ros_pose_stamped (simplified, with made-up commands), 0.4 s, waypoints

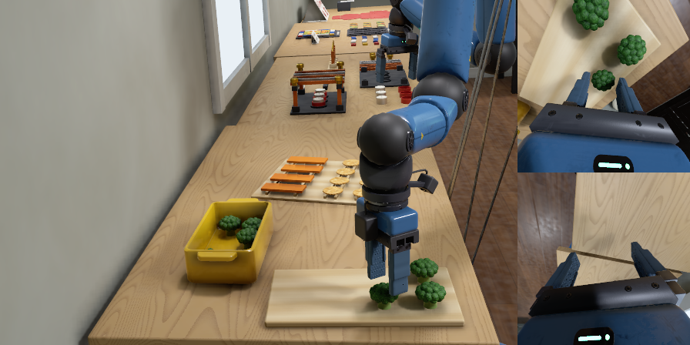R 332 -345 160, 11 -6 -99, 72 70 4, 94. L 102 636 61, 0 -1 -100, -75 66 0, 49. Base. Camera -137 1526 568, 42 -84 -33, -90 -42 -7
right_pose: {position: {x: 0.3317, y: -0.3452, z: 0.1604}, orientation: {x: 0.390, y: 0.919, z: -0.006, w: 0.061}}
right_gripper: {position: 0.0940}
left_pose: {position: {x: 0.1016, y: 0.6361, z: 0.0608}, orientation: {x: 0.411, y: -0.912, z: 0.002, w: 0.002}}
left_gripper: {position: 0.0488}
base: {forward: 0.0000, left: 0.0000, turn_left: 0.000}

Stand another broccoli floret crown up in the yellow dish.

right_pose: {position: {x: 0.3319, y: -0.3453, z: 0.1604}, orientation: {x: 0.390, y: 0.919, z: -0.006, w: 0.061}}
left_pose: {position: {x: 0.1019, y: 0.6364, z: 0.0471}, orientation: {x: 0.407, y: -0.913, z: 0.000, w: 0.002}}
left_gripper: {position: 0.0548}
base: {forward: -0.0005, left: -0.0003, turn_left: 0.000}
